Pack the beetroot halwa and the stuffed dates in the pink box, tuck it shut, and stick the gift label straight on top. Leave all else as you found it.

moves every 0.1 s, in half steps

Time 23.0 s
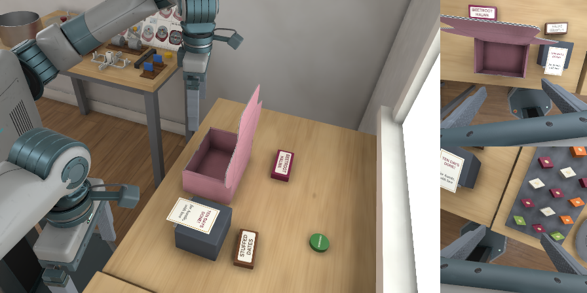C542 R453641324500600500491500400128e409587253 L492627426500600500491500400128e464574505

R498498502 L498498502
B500504497
B500513489
B500527479
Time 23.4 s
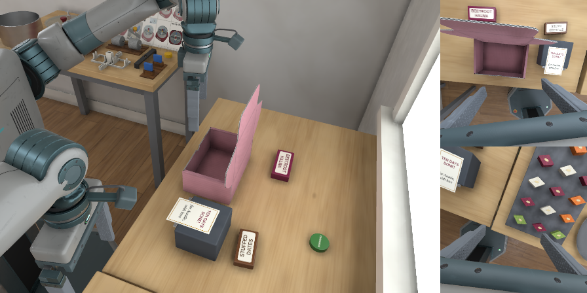C542 R452641324500600500489500401128e407587254 L493627425500600500489500401128e466574505

B501541469
B501552460
B502560453
B502565450
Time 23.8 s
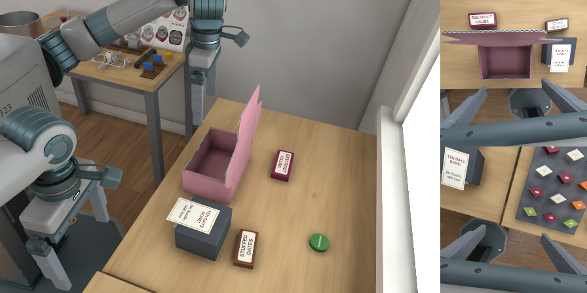C542 R445640336500600500477500403128e394586269 L497627431500600500477500403128e478574513

B503566449
B503564450
B503559453
B502551459
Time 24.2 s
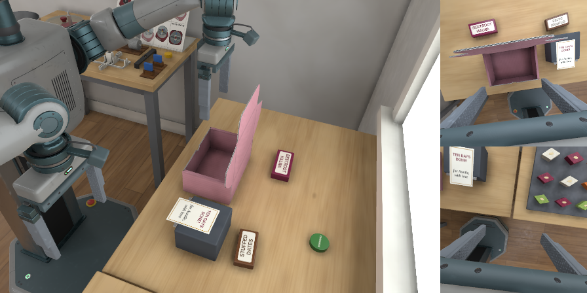C542 R438640349500600500464500407128e377587290 L504627436500600500464500407128e496574519

B501540468
B500528478
B500514489
hold
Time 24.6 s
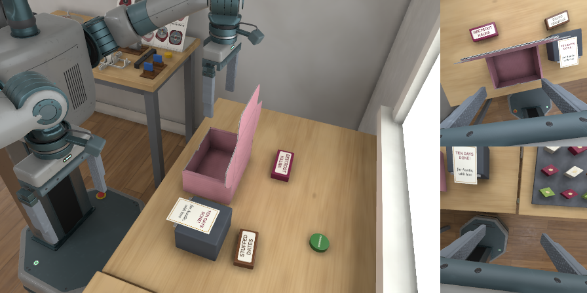C542 R436640355500600500459500409128e370587302 L506627438500600500459500409128e506574521

hold
hold
hold
hold
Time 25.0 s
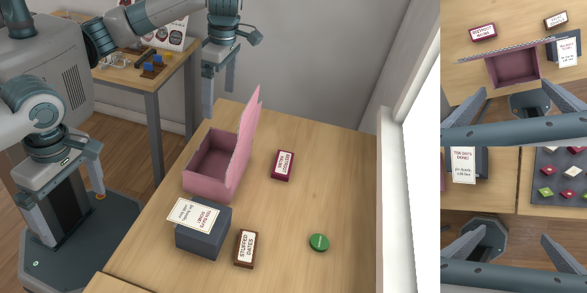C542 R436641354500600500459500409128e370587301 L506627437500600500459500409128e505574521

hold
hold
hold
R505498526510508500460 L506492501500498500460
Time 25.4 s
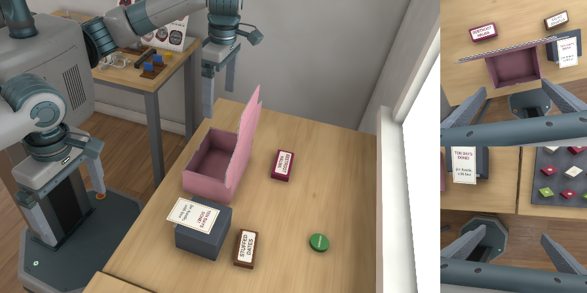C542 R436641354500600500459500409128e371587301 L506627437500600500459500409128e505574521

R514496556524520503460 L514484501500496500460
R529488607545540508460 L520480500500494500463
R546474650564558514484e546502506 L523476499500492500500
R561454676579574524500e554504508 L531470497500490500500
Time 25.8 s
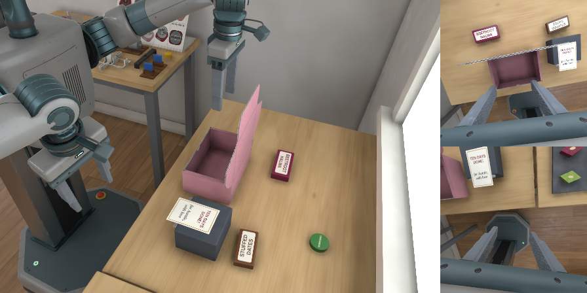C542 R441639371498597526439519423074e375587302 L509624437500600500462500407080e505573521

R574432683585584531500e555504510 L538462496500488500500
R587412671585588540500e557508511 L546456496500486500500
R599396653586588546500e555514510 L550452495498484498500
R612384632585586552500e553516510 L555450494498484498500
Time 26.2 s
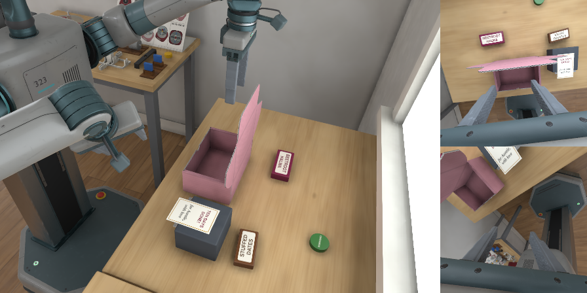C542 R455625398502574567407527473074e384587304 L517617436500600500470500405080e504571518

R623376610583584558500e551514511 L555450494500484498500
R635372585583582562500e550512513 L555452492500484500500e486472464
R644372561582580565500e550510515 L555452494500484500500e482464463
R654374536581576569500e548510515 L554458489e482468459
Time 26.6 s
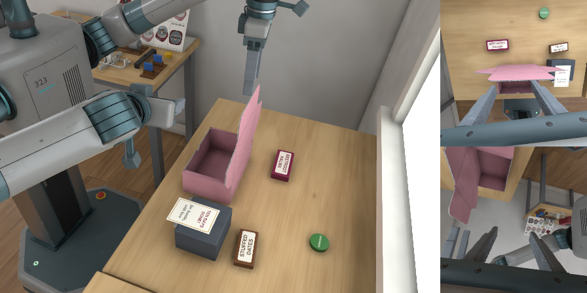C542 R477605412518541589403492523074e392588306 L526609434499600500478500402080e502566513

R661380515582574572500e547506517 L554468487
R670388493582572572500 L551486483500502498500
R674400473584570574500 L552502479500508498500
R677414451584568574500 L550516478500512498500
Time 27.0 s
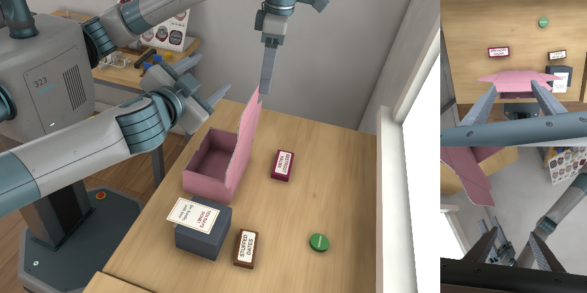C542 R504587411543512589431441542074e400588309 L535607431499600500477500403080e501564506

R675428433586564575500 L548522480500512498500
R673444416588564573500 L540534484498502498500
R670458401591562571500 L535544491498494498500
R664478389591562570500 L531554497498486498500
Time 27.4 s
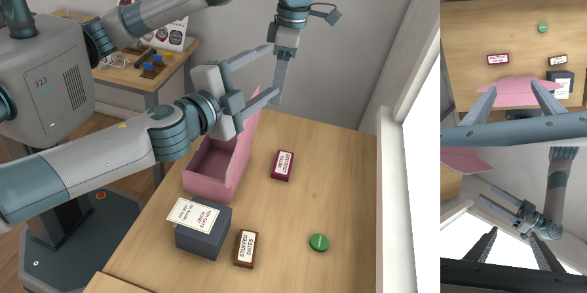C542 R533579397570496571476405519074e407589312 L542613428500600500476500403080e502568500

R657496377593562568500 L530558503500482500500
R646516369594562566500 L527560508500470500500e515528499
R633532362596562565500 L522562513500460500500
R618550358597564563500 L516564518500452500500
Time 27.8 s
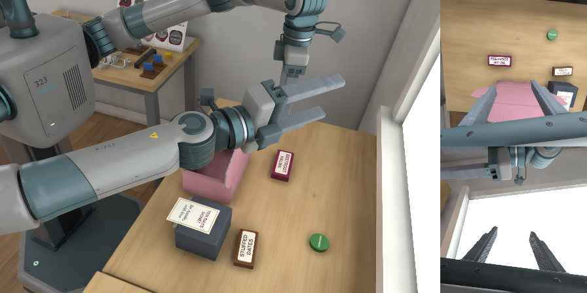C542 R557581376591497541511406468074e415589316 L547623429500600500493500400080e505573501

R603564359598564559500 L516564522500448500500
R587582360598566557500 L517566524500448500500
R571596364598568555500 L518566522500448500500
R550612376597570552500 L518566522500448498500
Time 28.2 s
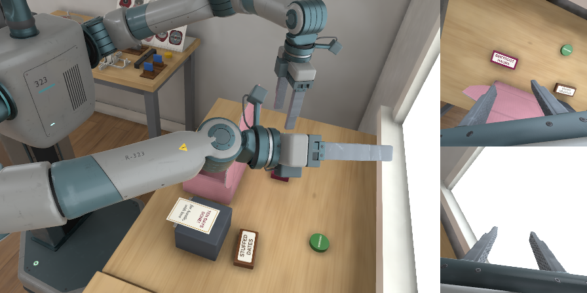C542 R571594353599514508515443419074e422591321 L550634433500600500523500403080e507578505

R531622390597570550500 L516564520500448498500e511530517
R510634410595572550500 L516566522500448500500
R490640424596574548500 L516564522498448500500
R468648452591576549500 L518566522498448500500
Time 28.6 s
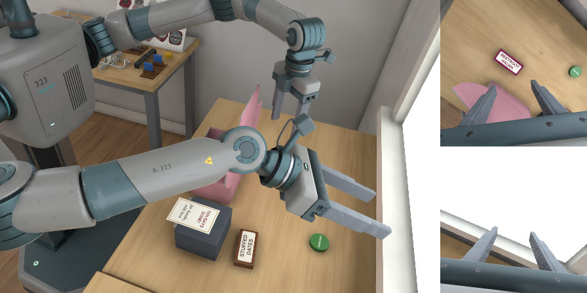C542 R573616338589543486486495401074e430596326 L553645436500600500550500414080e509582509

R448654476589578551500e550524542 L518566522500448500500
R427654506586580554500 L516566520500448500500
R408652529583580558500 L516564522500448500500
R385648554578582563500 L516564522500448500500
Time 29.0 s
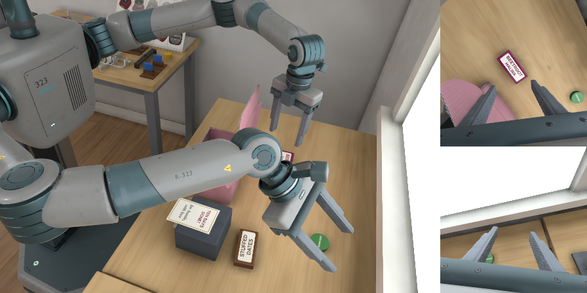C542 R562642338563575481441529424074e436600331 L556656439500600500574500432080e511588512

R366640579573582568500e540528540 L516564520500448500500
R342624602565580574500e539526537 L516562518500450500500
R330608618558582579500e531528536 L514558520500454498500
R353588615546586568500e534532538 L513546517500462498500
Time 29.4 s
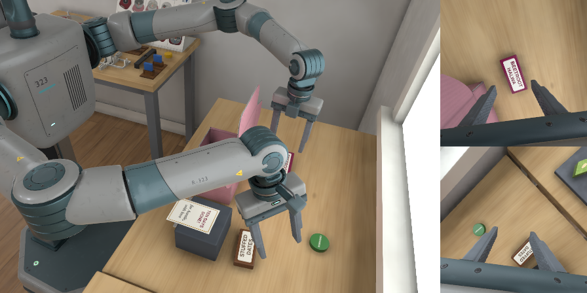C542 R538663354521598494406518471074e441604336 L559667442500600500589500455080e512592513

R393574603531592552500e536532543 L507536514500470498500
R440556577517582533500e531532538 L508530510500476500500
R472538551506564518500 L506526508500478500500
R488522526502538509500
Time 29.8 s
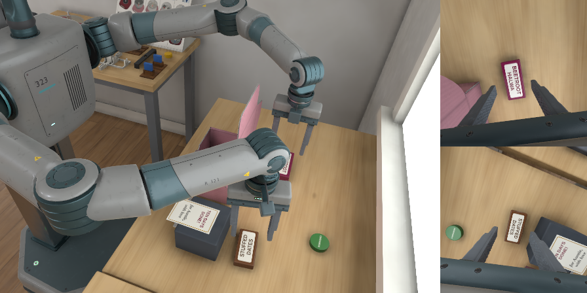C542 R528672367501600500401501516074e445608341 L561672444500600500595500469080e513595514

L500508502
hold
hold
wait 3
R496496501 L496496499
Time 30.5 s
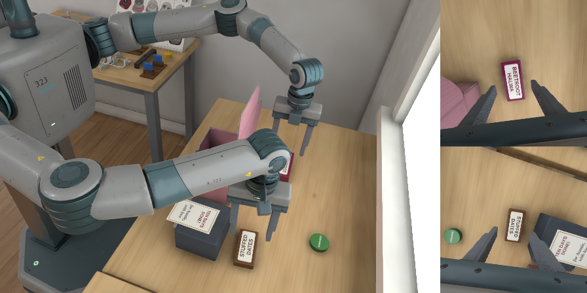C542 R528673367500600500402500520074e446609342 L561673444500600500596500470080e513596515

L494494499
hold
R496496499
hold
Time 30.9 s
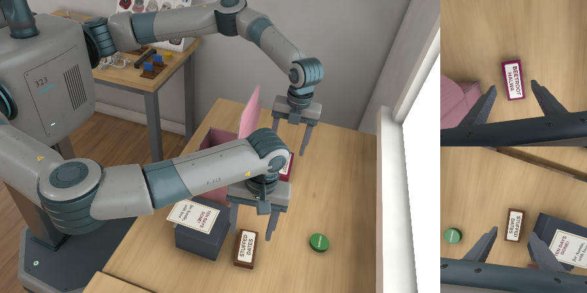C542 R527673368500600500402500520074e446609342 L561673444500600500596500470080e513595515

L498498502
hold
R498500502500500500497 L498500502500500500497
R496512501 L498512500
R496528501500500498497 L498528500
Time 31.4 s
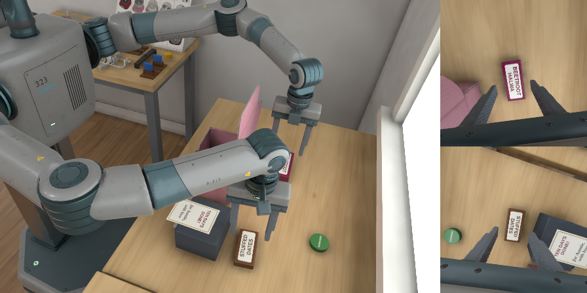C542 R527673368500600500402500520068e446609341 L561674444500600500596500470077e513596515

R494556499 L498556498498500500497
R494578499500502498497 L498576498
R496582499 L498578498498500498497
R496568501500502500497 L498568500
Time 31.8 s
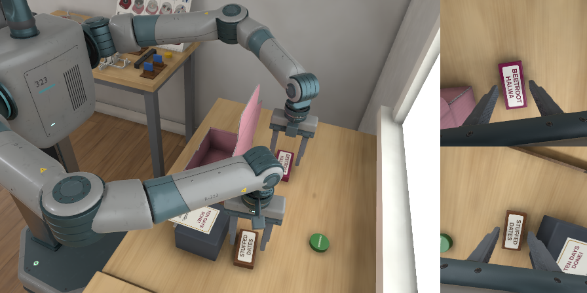C542 R527685367500600500402500521062e445616340 L561685444500600500596500470071e514602515

R498546502 L496546499500500498497e503522488
R496526501500500500497e506510508 L496526499
Re506502508 L496510499500500500497
R498502500500500500497 L498502500
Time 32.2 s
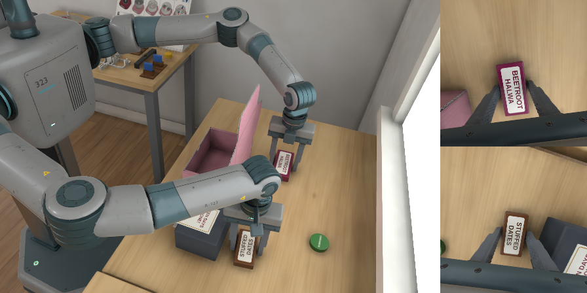C542 R527690368500600500402500521056e445619340 L561690444500600500596500470065e514604514

L498500500500500500497
R498500500500500500497
L498498500500500500497
R496498499500500498497
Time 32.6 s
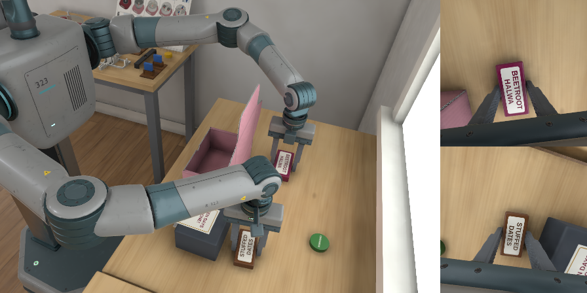C542 R527690367500600500402500521050e445619340 L561690444500600500596500470059e514605514

L498496502500500500497
R498498502500500500497
L498496500500500500497
L498498500
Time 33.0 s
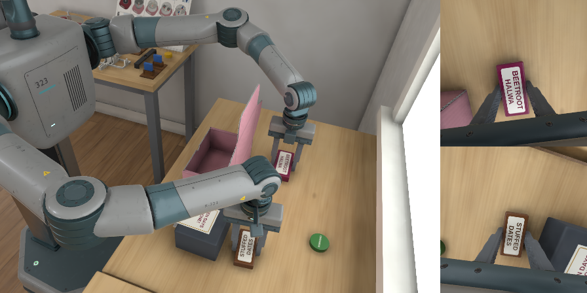C542 R527690368500600500402500521049e445619340 L561690444500600500596500470056e514605514

R498498502500500500497 L498498500500500500497
R496496499 L496496499
R496490499 L496482499
R498480500 L498464502
R498462500 L496432507
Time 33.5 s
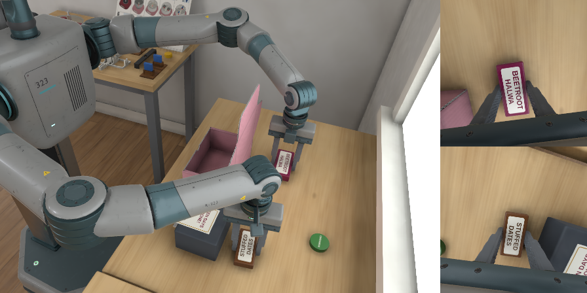C542 R527690367500600500402500521049e445618340 L561689444500600500596500470055e514604514

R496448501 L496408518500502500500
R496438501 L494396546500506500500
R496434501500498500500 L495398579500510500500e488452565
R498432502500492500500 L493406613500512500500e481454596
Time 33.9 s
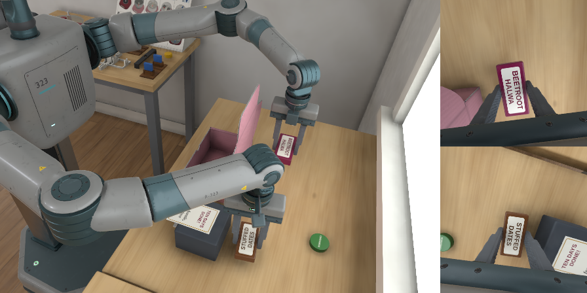C542 R526681367500600500402500521049e445614340 L560674450500600500595500468055e513597521

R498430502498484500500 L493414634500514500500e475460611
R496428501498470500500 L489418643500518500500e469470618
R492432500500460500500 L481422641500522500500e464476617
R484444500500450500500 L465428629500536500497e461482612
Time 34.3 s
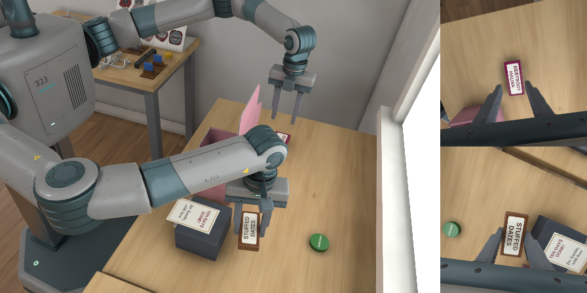C542 R526670368500600500400500507049e445607341 L559660472501600499591499459053e508590541

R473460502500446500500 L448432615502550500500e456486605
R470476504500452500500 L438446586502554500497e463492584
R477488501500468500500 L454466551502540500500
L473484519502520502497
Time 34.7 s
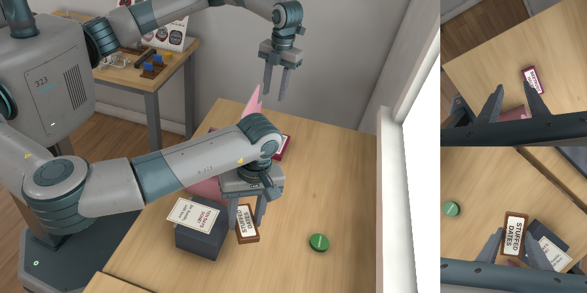C542 R522665368500600500402500480049e443605338 L551651488501600499577499437047e501588558

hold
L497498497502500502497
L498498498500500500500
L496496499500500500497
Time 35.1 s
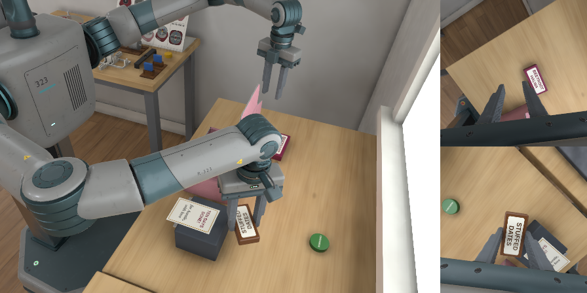C542 R522665368500600500402500478049e443605338 L551651488500600500576500435041e500588558

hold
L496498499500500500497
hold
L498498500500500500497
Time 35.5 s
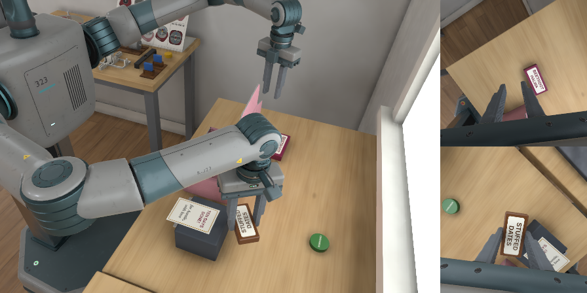C542 R522665368500600500402500478049e443605338 L551651488500600500575500434035e500588558

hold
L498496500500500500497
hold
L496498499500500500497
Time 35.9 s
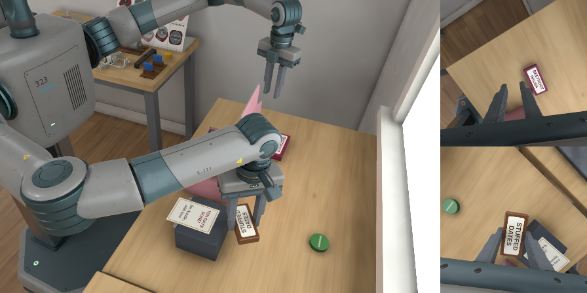C542 R522665368500600500402500478049e443605338 L551651489500600499575500434029e500588558

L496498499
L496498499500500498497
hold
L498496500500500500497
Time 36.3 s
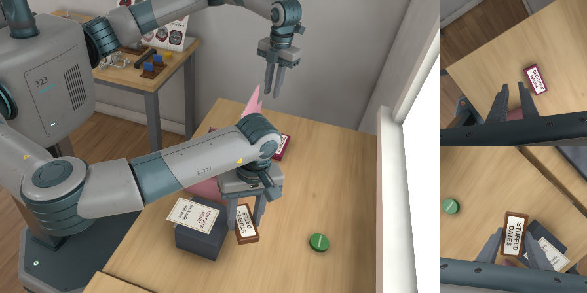C542 R522665368500600500402500478049e443605338 L551651489500600500575500434023e500588558

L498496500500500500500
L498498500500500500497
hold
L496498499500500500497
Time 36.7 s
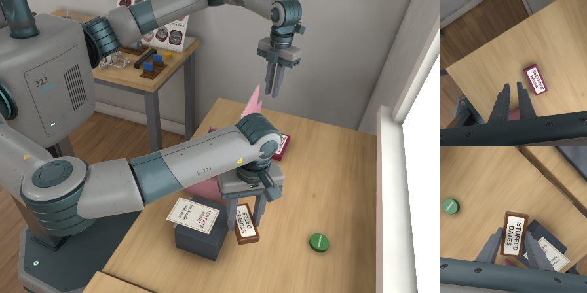C542 R522665368500600500402500478049e443605338 L551651489500600500575500434017e500588558

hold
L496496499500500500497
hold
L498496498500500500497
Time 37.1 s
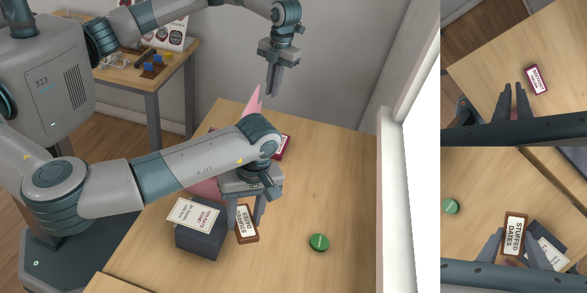C542 R522665368500600500402500478049e443605338 L551651489500600499575500434011e500588558

hold
L497498497500500500540
L500506492500496500540
L504518480500492500540
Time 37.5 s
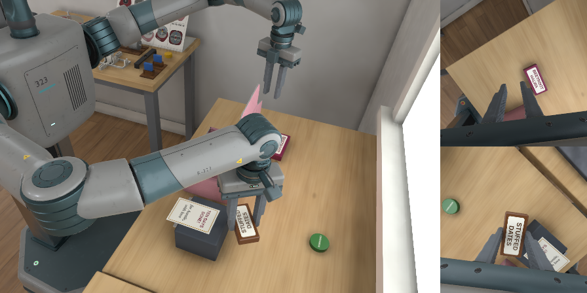C542 R522665368500600500402500478049e443605338 L551651488500600499576500435045e501588558

L516542456500482498535
L525566434502474498500
L533584415502466498500
L537592408500464500500e542532403
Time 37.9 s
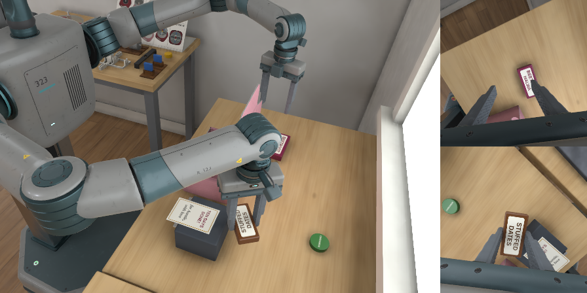C542 R522665368500600500402500478049e443605338 L554660479500600500583500445080e505591549

L532580419500468500500
L524562438498474500500
L513536462498484498500
L504516480
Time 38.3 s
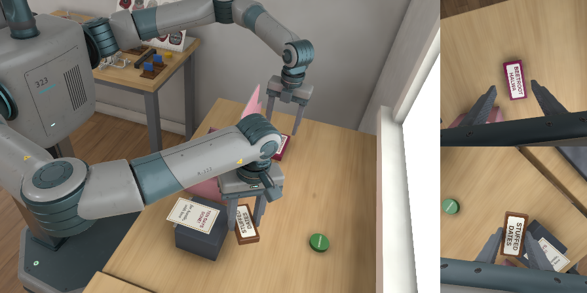C542 R522665368500600500402500478049e443605338 L559672468499600500591501459080e510595537

hold
L498498498
hold
hold
L498512500500500500495
